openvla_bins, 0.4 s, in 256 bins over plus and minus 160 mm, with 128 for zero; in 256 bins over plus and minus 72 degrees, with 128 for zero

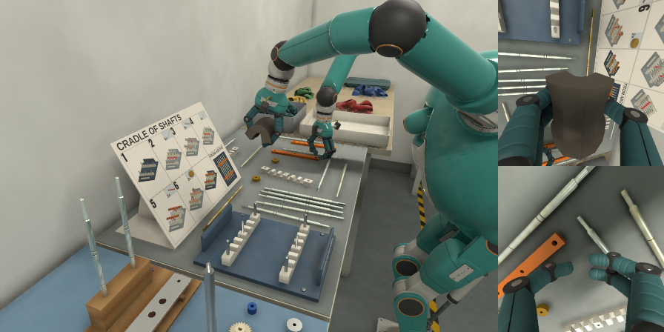R 271 -36 1274, -3 90 44, 51 39 -77, 20, tips 0 -19 129, 12 18 130, -12 18 130. L 31 -80 933, -26 82 51, -89 -40 20, 27, tips 0 23 146, 12 -21 147, -12 -20 147. Base. Camera 554, 1 -90 -43

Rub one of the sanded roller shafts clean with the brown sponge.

106 110 154 126 193 160 40 128 128 128 128 128 128 128 128 128 128 128 128 128 128 128 47 128 128 128 128 128 128 128 128 128 128 128 128
